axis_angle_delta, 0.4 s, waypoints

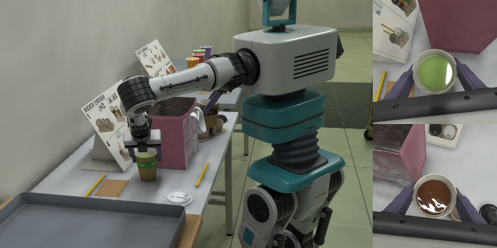R 528 -56 155, 41 42 -81, 72 -70 0, 85. L 403 342 80, 47 -35 -81, -59 -81 0, 84. Base. Camera -882 1076 775, 76 -55 -36, -60 -80 -5

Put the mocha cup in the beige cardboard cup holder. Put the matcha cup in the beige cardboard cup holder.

right position: 4.4 1.7 -3.5; rotation: 0.19 -0.92 -0.35 0.4; gripper: 8.2
left position: 0.0 -0.1 -0.1; rotation: 0.17 -0.73 -0.66 0.1; gripper: 8.2
base: 0.0 0.0 0.0
